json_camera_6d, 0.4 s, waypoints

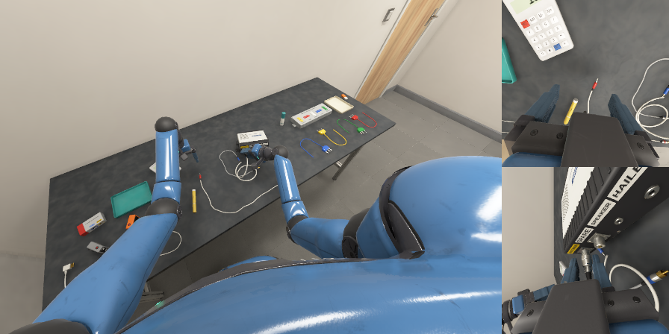R -29 -72 890, -70 -6 72, 57 56 60, 28. L -314 -21 807, 0 58 82, 90 -35 25, 94. Camera 771, 0 -58 -82
{"right": {"position": [-0.029, -0.072, 0.890], "rotation": [0.442, -0.824, 0.354, 0.567, 0.562, 0.602], "gripper": 0.028}, "left": {"position": [-0.314, -0.021, 0.807], "rotation": [-0.429, -0.737, 0.522, 0.903, -0.350, 0.248], "gripper": 0.094}}

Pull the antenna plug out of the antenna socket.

{"right": {"position": [-0.028, -0.071, 0.893], "rotation": [0.569, -0.484, 0.665, -0.074, 0.775, 0.627], "gripper": 0.028}, "left": {"position": [-0.314, -0.021, 0.807], "rotation": [-0.429, -0.737, 0.522, 0.903, -0.350, 0.248], "gripper": 0.094}}
